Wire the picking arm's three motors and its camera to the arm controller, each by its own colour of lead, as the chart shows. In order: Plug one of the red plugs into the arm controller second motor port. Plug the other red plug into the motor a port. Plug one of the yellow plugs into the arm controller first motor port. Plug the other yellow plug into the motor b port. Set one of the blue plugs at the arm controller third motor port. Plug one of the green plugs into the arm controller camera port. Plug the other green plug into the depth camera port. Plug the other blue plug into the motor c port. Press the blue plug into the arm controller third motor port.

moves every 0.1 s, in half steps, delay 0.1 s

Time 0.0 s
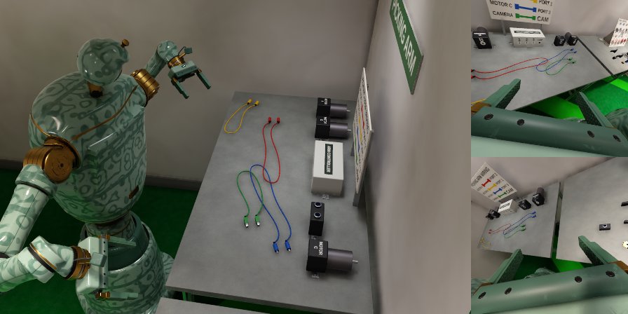C538 R439706414568564536515536408110e350715420 L463716635560555441433493426110e383740657

hold
R498494500e492486500 L500494500e491488504
R498480501e478458499 L498482501e478466507
R498464501e469430499 L496466501e468444511
R498448501499500498500e469414500 L496452501e469430515
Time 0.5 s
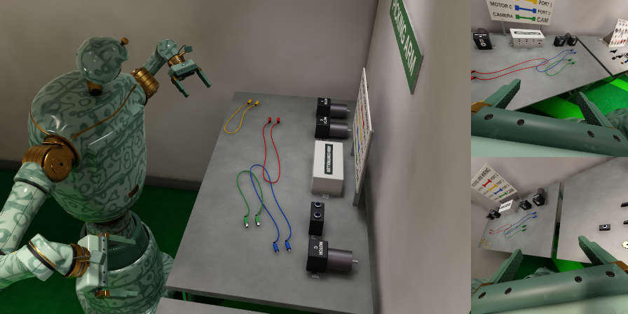C538 R439703414568564536515536408110e348711420 L463714635560555441433494426110e381737658

R498442501e471406499 L498444501e477428519
R500440500e475404500 L500440500e483430520
R500446500e481414501 L502448500e485436517
R500452498e485420502 L500452500e486440513
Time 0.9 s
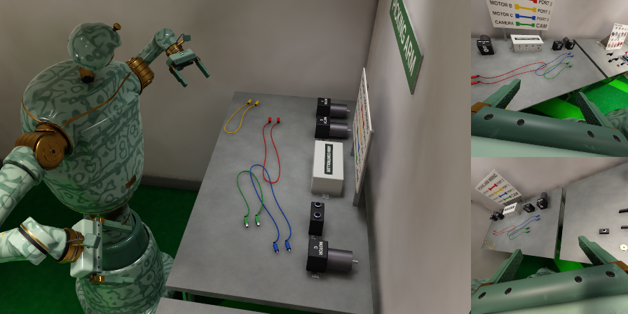C538 R439690414568564536515535408110e341687420 L462701635560555441433494426110e376718663

R500456500e487426503 L500456500e487444511
R502456499e491432502 L500456500e487442511
R502466499e495444503 L502464500e484444508
R502480499e498460501 L500478498e484456504
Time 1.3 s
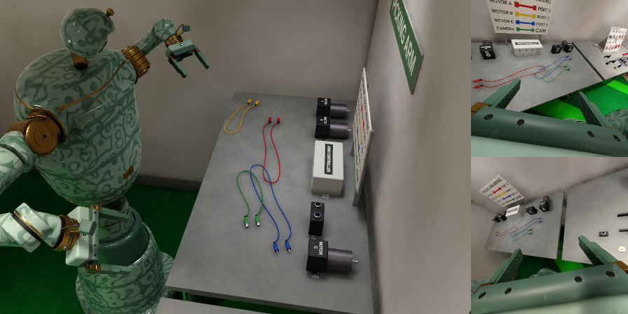C538 R439682414568564536515536408110e340676420 L462693636560555441433494426110e374709665

R502494500501500502500e498480500 L500492498e489478501
Re500494500
R500498498
hold
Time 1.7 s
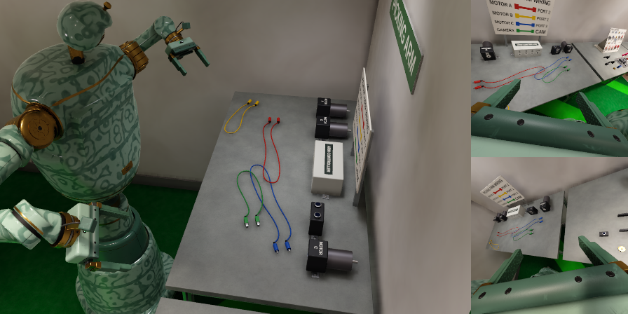C538 R439681414568564536515536408110e339670420 L463691635560555441433494426110e371703665

hold
R510494509504502493500
R526490519510504486493
R551478535522506477500e521546499
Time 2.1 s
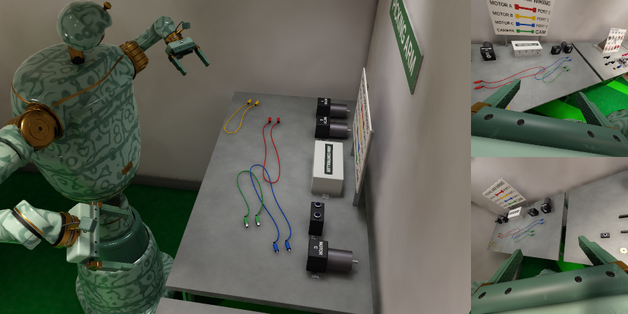C538 R441680415571560537515539409103e339671420 L463691635560555441433494426110e371703665

R570464549535508466493
R583448554554514456500
R582434550567520453494
R569428536577524455500
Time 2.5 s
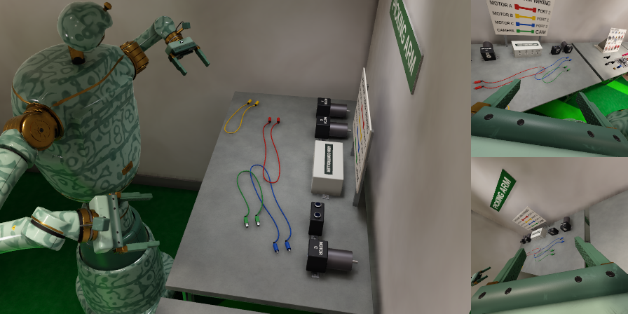C538 R455672424584530545521559422090e345683421 L463691635560555441433494426110e372703666

R553432517580526460494
R540442498582528467500
R529456483585526474494e527576540
R520472470583526480500
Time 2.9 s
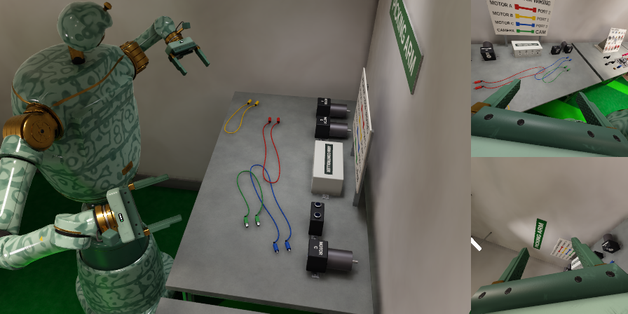C538 R466659427594484532528587460078e354703427 L463691635560555441433494426110e372703666

R514488460581526483494
R507500463567520488500e465468485
R502506474554514491500e444396451
R500514475547512495500
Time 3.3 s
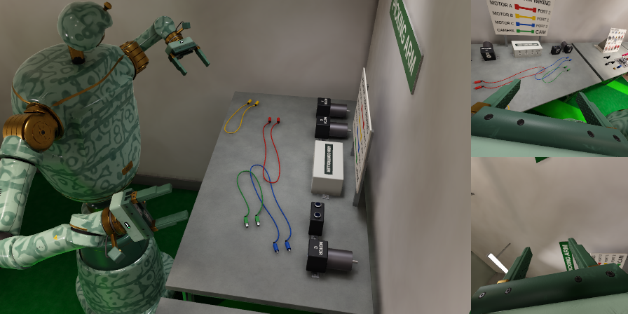C538 R469657420594465501535593508072e349700426 L463691635560555441433494426110e371703665

R495520470544514497494
R496540460558520500500
R495564453573524504494
R492590457584526509500e498498500
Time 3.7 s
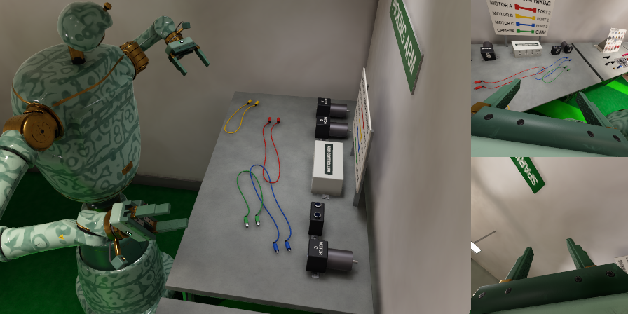C538 R468665412592469475539582541060e346689422 L463691635560555441433494426110e372703666

R487610468586526511493e501506502
R479626486586526517500
R472638503585526521495
R466640520581524524500
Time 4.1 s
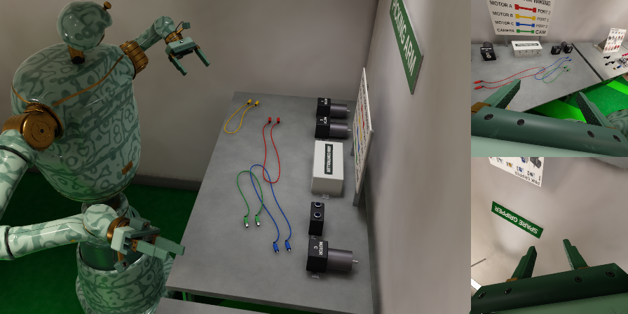C538 R465686408588498452541554573048e346690423 L463691635560555441433494426110e371703665

R460640535574522527494
R452632552568520532500e500518506
R447626565564520534494e501514504
R440616576559516535500
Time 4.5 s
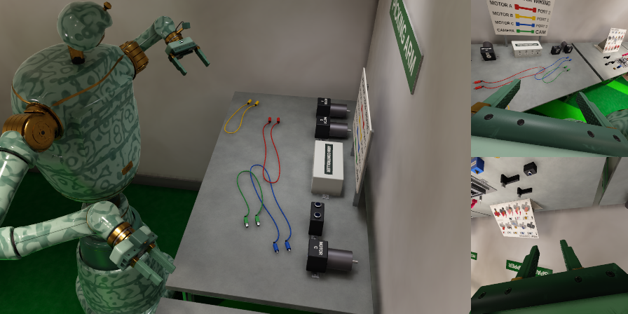C538 R457715416576541449546521586036e345695425 L463691635560555441433494426110e371703665

R435604581553514536496
R435586579545510536500
R441568572535506533500
R453546554525502525500
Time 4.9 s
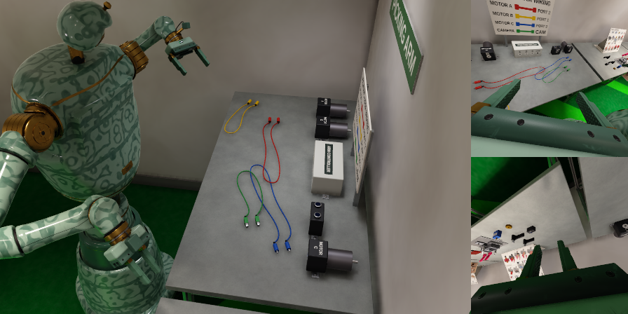C538 R443736431557574463551503586032e344697426 L463691635560555441433494426110e371703665

R470526538516502516500
R485512519
R496504507503500503497
R500500502502500500497
